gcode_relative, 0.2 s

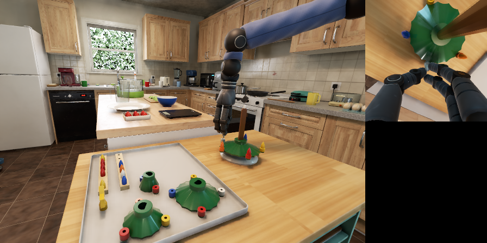R 759 -365 94, 0 4 -100, -21 98 4, 0, tips 0 -10 177, 15 14 178, -15 5 175. Base. Camera 370 261 318, 69 -67 -26, -69 -72 3

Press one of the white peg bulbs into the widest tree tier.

G91 G1 X-1.1 Y0.5 Z-0.6 A-0.2 B-0.9 C1.1 S0.0
